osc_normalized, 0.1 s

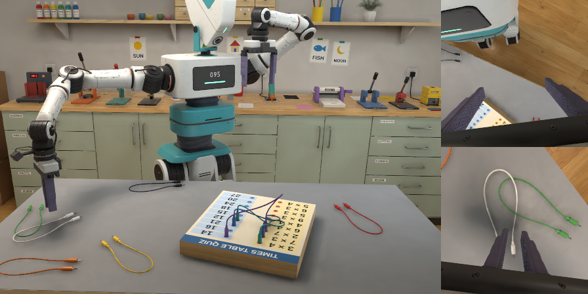R 263 -703 62, 0 0 -100, -100 -9 0, 28. L 277 129 412, 0 0 -100, 0 100 0, 128. Base. Camera 1597 -873 660, -81 50 -30, 53 85 1

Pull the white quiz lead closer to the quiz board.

[0.003, 0.017, -0.069, 0.000, 0.000, 0.000, 0.57, 0.000, 0.000, 0.000, 0.000, 0.000, 0.000, -1.00, 0.000, 0.000, 0.000]
